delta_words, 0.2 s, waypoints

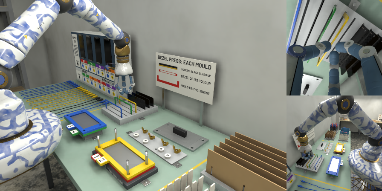R -100 363 1020, 0 100 0, 78 0 62, 8, tips 0 -15 145, 10 6 144, -10 5 144. Base. Camera 473, -1 35 94, 100 2 0

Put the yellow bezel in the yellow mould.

R right 3 down 23 near 4 close 8t500503499i498499499m502499499 B500500500
